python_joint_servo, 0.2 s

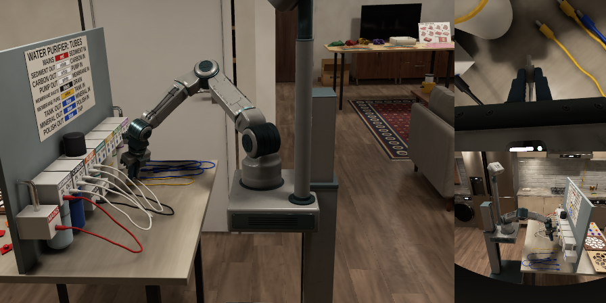R joints 55 57 68 115 -90 59 96, 576 -97 75, 29 -22 -93, -60 -80 0, 13. Torso joints 555. Base. Camera 22 1564 768, 10 -94 -33, -100 -9 -4
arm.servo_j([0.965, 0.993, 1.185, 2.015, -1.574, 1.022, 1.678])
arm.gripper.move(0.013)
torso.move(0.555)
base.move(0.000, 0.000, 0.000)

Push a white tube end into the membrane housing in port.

arm.servo_j([0.999, 0.953, 1.276, 2.036, -1.507, 1.014, 1.504])
arm.gripper.move(0.000)
torso.move(0.557)
